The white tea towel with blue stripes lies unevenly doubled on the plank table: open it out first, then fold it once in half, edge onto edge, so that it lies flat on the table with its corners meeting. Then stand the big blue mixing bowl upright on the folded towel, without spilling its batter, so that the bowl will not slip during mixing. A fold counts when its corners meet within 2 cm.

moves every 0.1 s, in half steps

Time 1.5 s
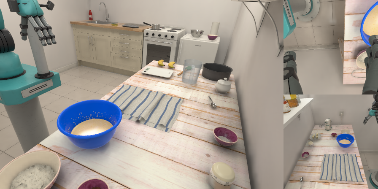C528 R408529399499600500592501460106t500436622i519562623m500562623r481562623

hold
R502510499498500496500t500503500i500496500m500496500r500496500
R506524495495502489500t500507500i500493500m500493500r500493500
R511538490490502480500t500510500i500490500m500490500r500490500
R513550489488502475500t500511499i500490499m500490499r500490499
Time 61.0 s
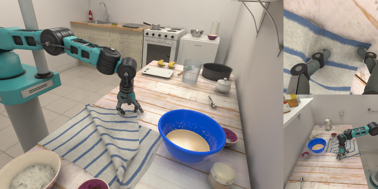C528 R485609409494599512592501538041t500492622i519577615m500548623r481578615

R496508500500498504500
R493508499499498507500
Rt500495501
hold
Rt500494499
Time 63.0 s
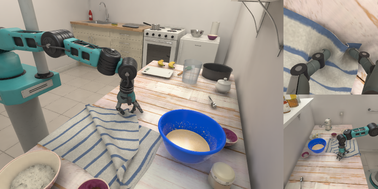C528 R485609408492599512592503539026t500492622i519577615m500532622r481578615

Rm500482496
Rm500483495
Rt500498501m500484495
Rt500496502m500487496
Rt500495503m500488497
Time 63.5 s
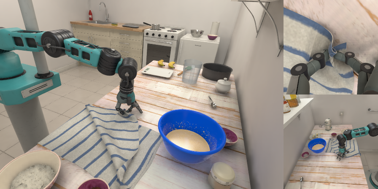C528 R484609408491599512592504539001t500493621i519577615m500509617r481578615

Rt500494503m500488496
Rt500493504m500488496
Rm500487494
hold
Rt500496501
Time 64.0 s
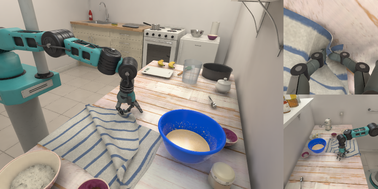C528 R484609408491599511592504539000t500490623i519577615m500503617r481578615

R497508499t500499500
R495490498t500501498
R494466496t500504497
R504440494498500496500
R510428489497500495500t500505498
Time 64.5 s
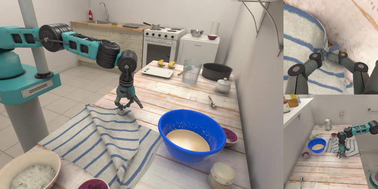C528 R485600407493599511592503539000t500487623i519577615m500500615r481578615

R506422484497500495500t500505499
R494422478496500495500
R476426478496500495500
R457432476494500496500
R446442471493500499500
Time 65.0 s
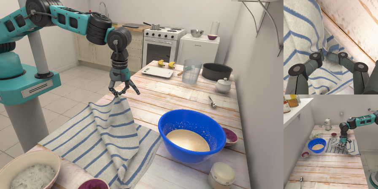C528 R478580401497600506592501539000t500487623i519577615m500500615r481578615

R441452469493500499500
R434462465492500502500
R430472465493500503500
R428482461493500503500
R425486460492500506500
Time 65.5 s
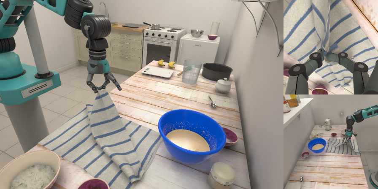C528 R459572391495600500592505539000t500487623i519577615m500500615r481578615

R426500462493498508500
R429514463494498510500
R435520467494498512500
R440518467494500512500
R452516474495500509500
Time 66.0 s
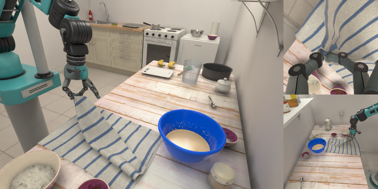C528 R440575382486599494591515539000t500487623i519577615m500500615r481578615

R463512482496498506500
R477506489
R494502496499500503500
hold
hold
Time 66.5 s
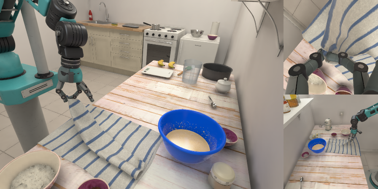C528 R436576380483598493590518540000t500487623i519577615m500500615r481578615

hold
R500500500
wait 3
R488514493500502500500
R473530484501504497500
R463542478501506497500
R460546477500506500500
R460552477500506500500
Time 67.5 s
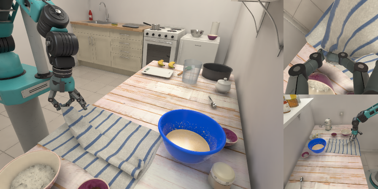C528 R429585376484598494592518536000t500487623i519577615m500500615r481578615

R463556478501508497500
R473556482502508495500
R480554485500508496500
R483546488501508497500
R489534492501506497500
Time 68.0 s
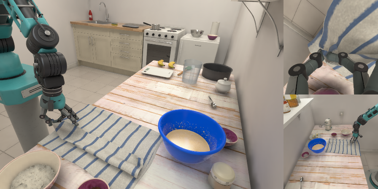C528 R422599372486599496595515529000t500487623i519577615m500500615r481578615

R496518495
R499504498
hold
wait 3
R504500489
R507500479
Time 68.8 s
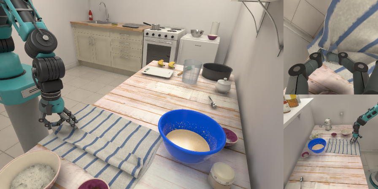C528 R421602370487599496595514528000t500487623i519577615m500500615r481578615

R506500484
hold
R502500499
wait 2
Rt500475504i500516486m500528512r500516486
Rt500420476m500600477
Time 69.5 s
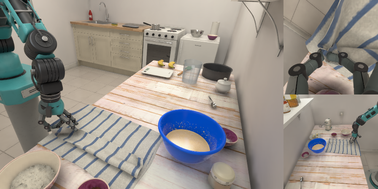C528 R422602368487599496595514528002t500485624i519580614m500501617r481580614

Rt500411458i500514487m500604464
Rt500436468m500568472
Rt500471477m500520482
Rt500494493m500500501
hold
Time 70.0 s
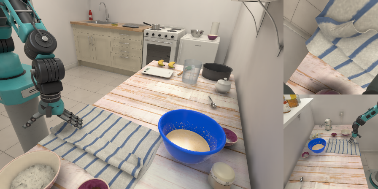C528 R422602368487599496595514528106t500411603i519593601m500593601r481593601

hold
Rm500501499
Rt500499499
R500496500
R508478503
R512466506
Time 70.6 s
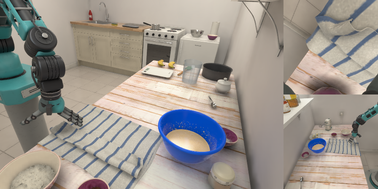C528 R423598369487599496595514528106t500407599i519593601m500593601r481593601

hold
hold
hold
R517484503
R535470508500504500500
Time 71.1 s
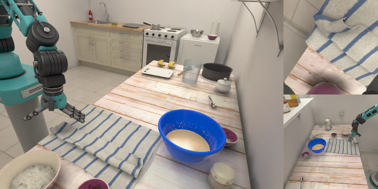C528 R426595369487599496595514528106t500407599i519593601m500593601r481593601

R545478511500514496500
R550496511501526493500
R553504514501530493500
R553508514500532491500
R556510515500534491500
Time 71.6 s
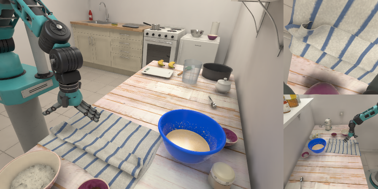C528 R441594373493600499600507502106t500407599i519593601m500593601r481593601

R556510515500534491500
R553508514500534491500
R555512513502534490500
R564524513501534493500
R570536511500532496500
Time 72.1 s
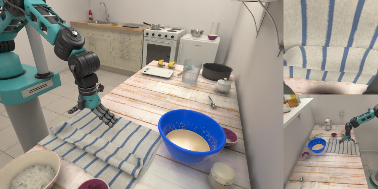C528 R458599376499600500595501470106t500407599i519593601m500593601r481593601

R573546509500532496500
R570550506498528496500
R551552504499520498500
R530552503499512498500
R513544500
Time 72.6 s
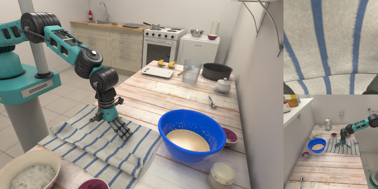C528 R472613378501600499588499452106t500407599i519593601m500593601r481593601

R503532501
R500516500500500500500
hold
hold
R500508500
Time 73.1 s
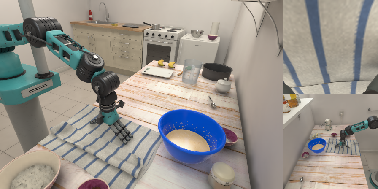C528 R472615377500600500588500452106t500407599i519593601m500593601r481593601

R502508504
R504508518501504497500
R507508539501510497500
R513508558499516498500
R515508568499518498500
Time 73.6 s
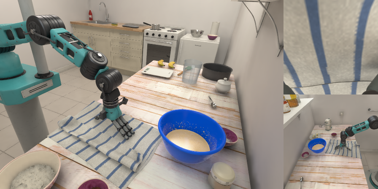C528 R474615386500600501583500444106t500407599i519594601m500594601r481594601

R512508557499524498500
R509508538499532498500t500500499
R510508522499534498500
R507508510499534498500
R504508503500536500500
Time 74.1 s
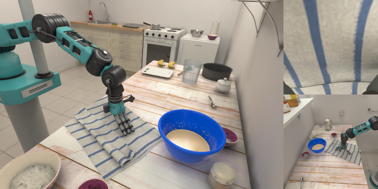C528 R477615393500600500563500423106t500406598i519594601m500594601r481594601

R504508500500536500500
R504508500500534500500
R503508501500534500500
R501508502500536500500
R500508500500536500500
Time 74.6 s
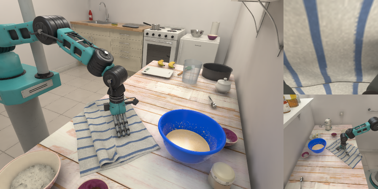C528 R478615393501600500536500407106t500407599i519594601m500594601r481594601

R497508495500536500500
R493508490500536500500
R491508486500536500500t500499499
R489508486500536500500
R488508484502536499500m500499500
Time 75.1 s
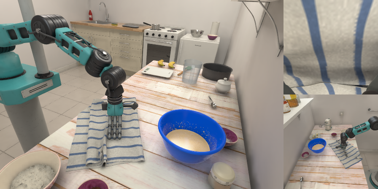C528 R477615391501600500504500400106t500406598i519594601m500594601r481594601

R488508484502536499500
R486508485501536502500m500499501
R484508485503536501500
R477508484503536501500
R471510485503534501500
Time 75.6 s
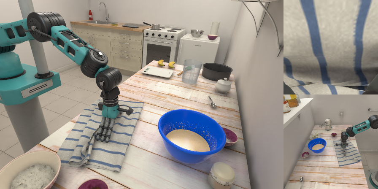C528 R473615386501600499472499404106t500407598i519594601m500593601r481594601

R468510489502528499500r500499501
R468510493502520499500
R479510497504512500500
hold
R494510501
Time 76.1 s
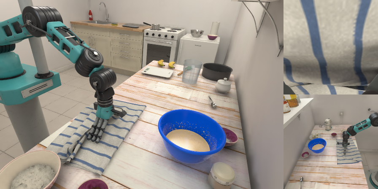C528 R468615385501600499461499408106t500407599i519593601m500593601r481593601

hold
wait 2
R502508499504498500500m500500499
R507508497504492500500
R514508493504486500500
R518506491504484500500
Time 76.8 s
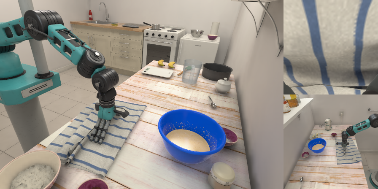C528 R471615384500600500467499406106t500407599i519594601m500593601r481593601

R519506493504484500500
R517506494504482498500r500501499
R513506496504484498500
R510504497504490498500
R505488497502494499500m500501499
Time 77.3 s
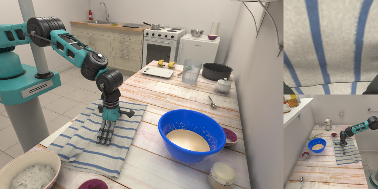C528 R475615383500600500478500402106t500407599i519594601m500593602r481593601

R497468499
R479456503
R458454505
R442462508m500501499
R436472511
